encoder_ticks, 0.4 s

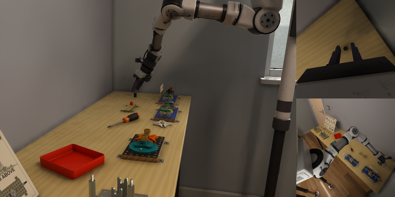R joints -27 101 129 92 117 38 -79, 869 -88 50, 50 -4 -87, -10 -100 -1, 32. Torso joints 621. Base. Camera 108 1233 350, 45 -87 -23, -89 -46 3
1738,3201,3520,3096,3374,2481,1144,32,621,0,0,2048

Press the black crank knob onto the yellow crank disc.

1725,3159,3502,3082,3406,2496,1155,32,620,0,0,2048
